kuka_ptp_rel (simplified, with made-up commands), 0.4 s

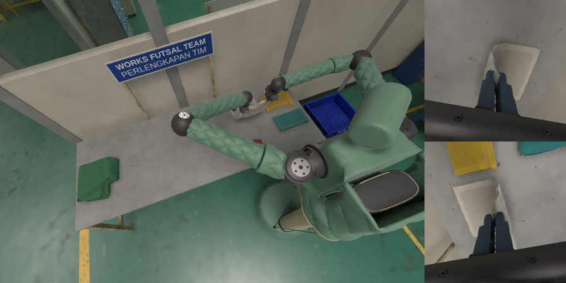R joints 85 31 -97 116 66 -83 -3, 689 2 1051, 26 0 -96, -96 -1 -26, 4. L joints 104 50 -123 122 69 -62 -12, 689 219 1026, 26 0 -97, 97 1 26, 4. Torso joints 812. Base. Camera -75 601 2160, 46 -7 -88, -33 -94 -9

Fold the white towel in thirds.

R: PTP_REL {A1 -2.65, A2 0.28, A3 -1.06, A4 2.15, A5 -1.02, A6 0.18, A7 2.27}
R: GRIP(0.0)
L: PTP_REL {A1 -2.73, A2 0.50, A3 -0.97, A4 2.04, A5 -2.22, A6 0.14, A7 2.00}
L: GRIP(0.3)
